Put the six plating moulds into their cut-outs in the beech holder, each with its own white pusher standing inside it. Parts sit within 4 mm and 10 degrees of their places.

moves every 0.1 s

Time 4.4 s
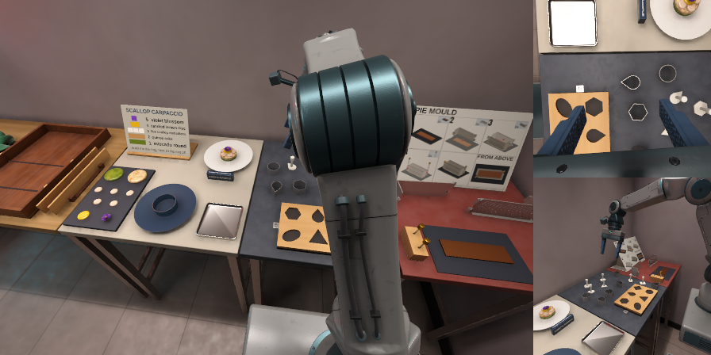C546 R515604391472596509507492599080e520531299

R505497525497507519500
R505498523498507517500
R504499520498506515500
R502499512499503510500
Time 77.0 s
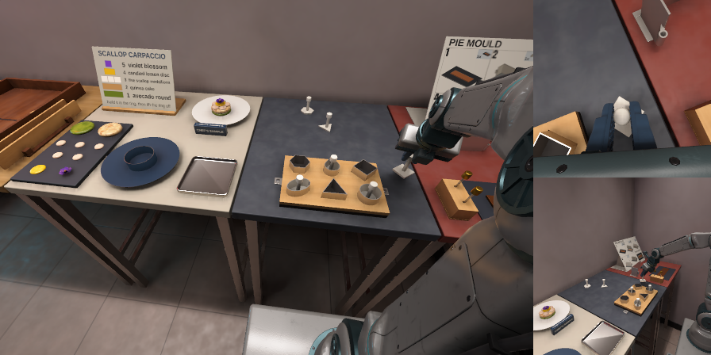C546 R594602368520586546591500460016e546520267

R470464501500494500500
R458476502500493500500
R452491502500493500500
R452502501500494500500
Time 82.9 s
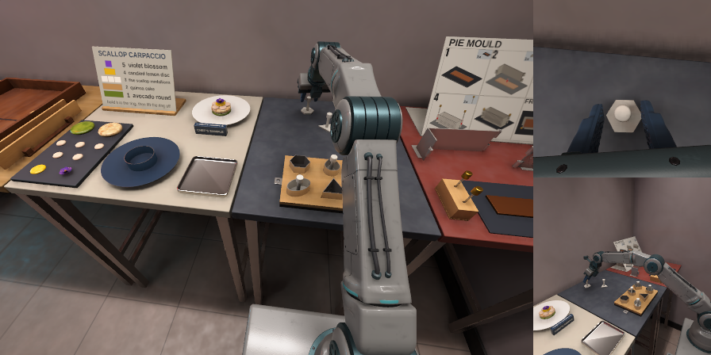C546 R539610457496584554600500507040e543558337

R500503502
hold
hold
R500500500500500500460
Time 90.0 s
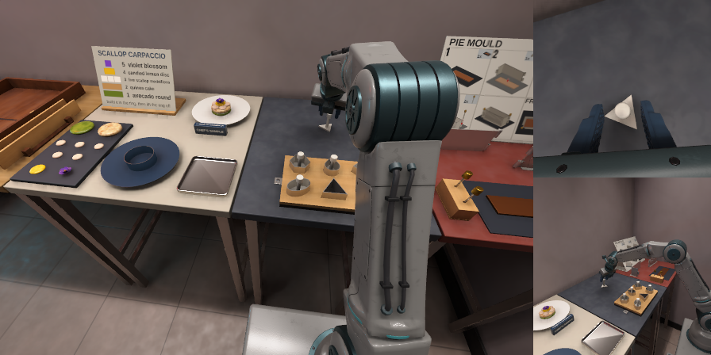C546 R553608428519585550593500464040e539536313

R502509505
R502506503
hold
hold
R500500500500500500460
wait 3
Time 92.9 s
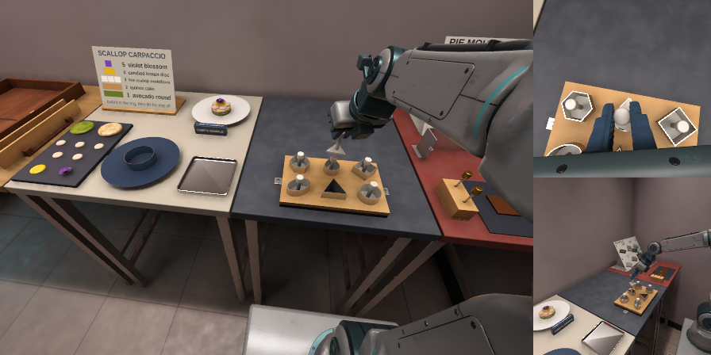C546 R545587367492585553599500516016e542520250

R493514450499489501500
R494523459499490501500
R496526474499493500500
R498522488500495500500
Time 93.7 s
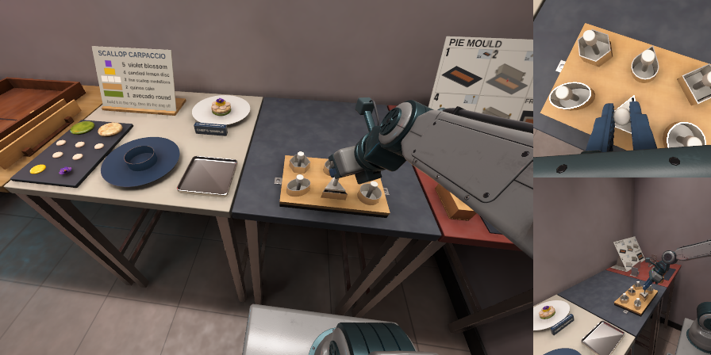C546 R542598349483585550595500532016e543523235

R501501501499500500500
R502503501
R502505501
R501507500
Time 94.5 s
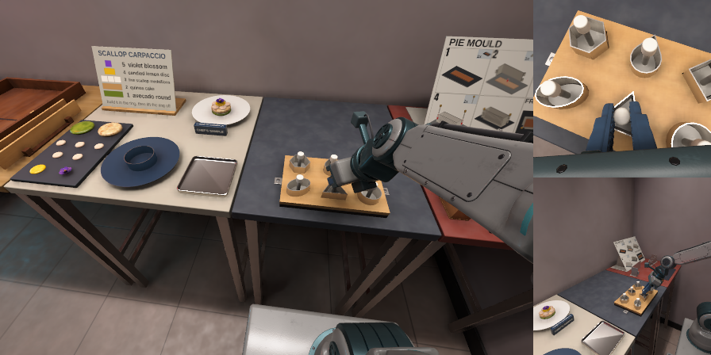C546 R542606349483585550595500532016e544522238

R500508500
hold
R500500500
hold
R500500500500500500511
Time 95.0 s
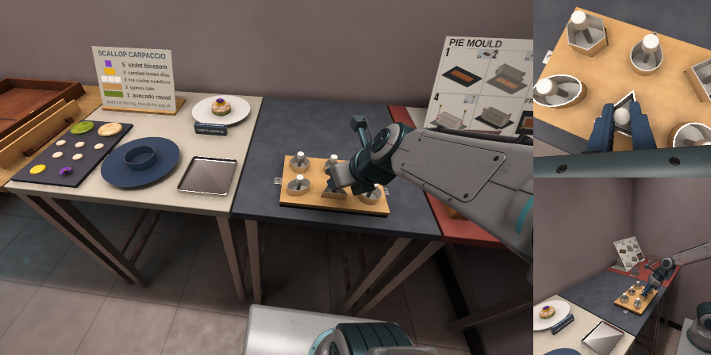C546 R542607349484585550595500532016e544522239

hold
R500498500
R500487500
R500477500
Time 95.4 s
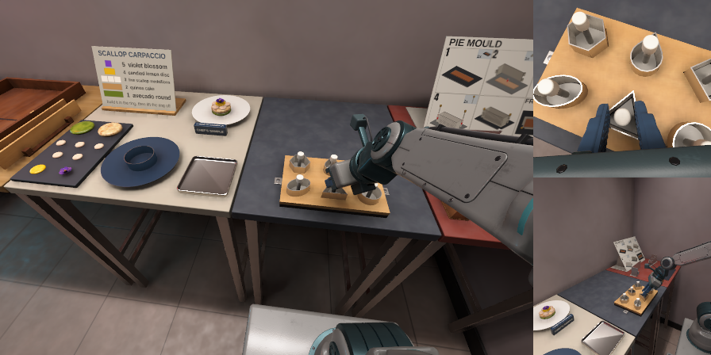C546 R542605349484585550595500532027e544522238

R500481499e507502492
R500492500e514501496
Re517501499
Re517501500
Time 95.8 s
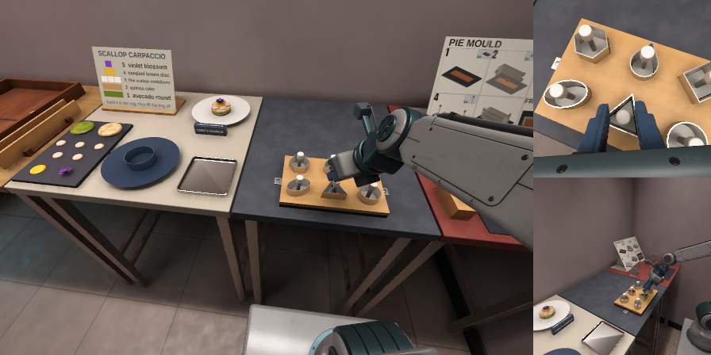C546 R542601349484585550595500532027e548523236

Re517502500
Re517502500
Re517503500
R500500500500500501500e518503500
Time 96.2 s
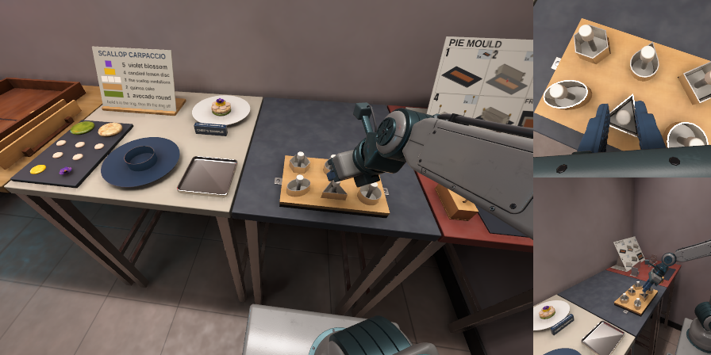C546 R542601349484585550595500532027e555524236

R501495499500500501540e517504498
R502477495500500500540e513506488
R504459489500500500540
R506452482500500500514
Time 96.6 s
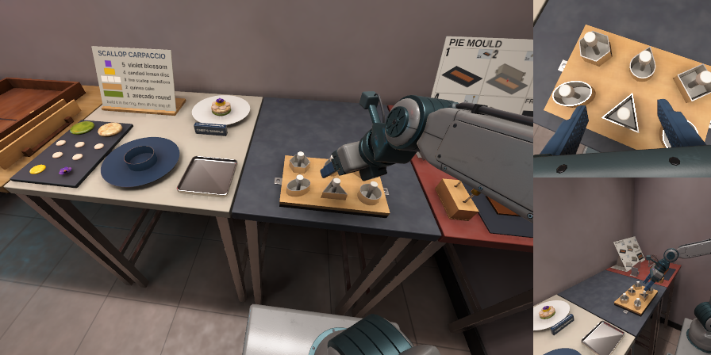C546 R543592347483585550595500532075e561526231

R507455478e512512474
R506464480e517512480
R505474485e518510488
R503487493e511506495
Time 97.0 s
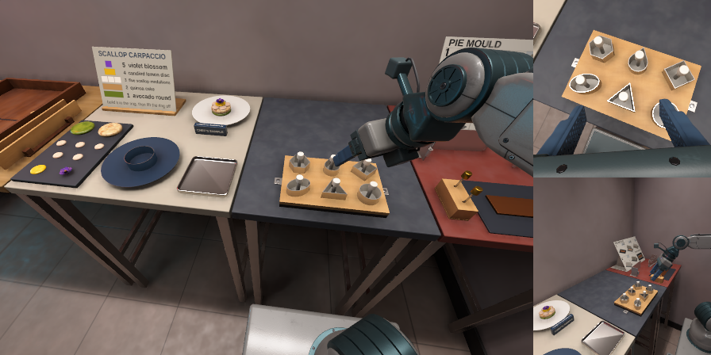C546 R545577339483585550595500532080e567531222

hold
hold
hold
hold
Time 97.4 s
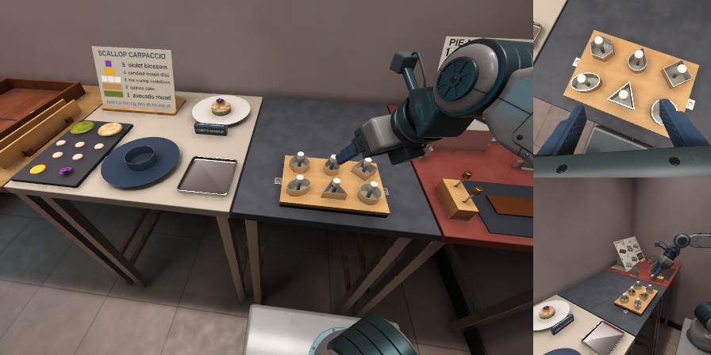C546 R546576339483585550595500532080e568532222

hold
hold
hold
hold
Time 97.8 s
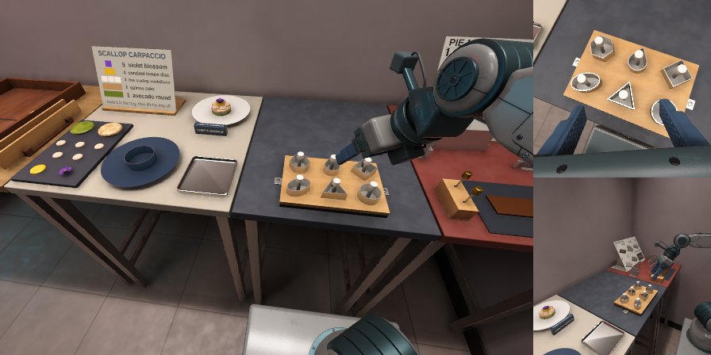C546 R546576339483585550595500532080e568532222

done
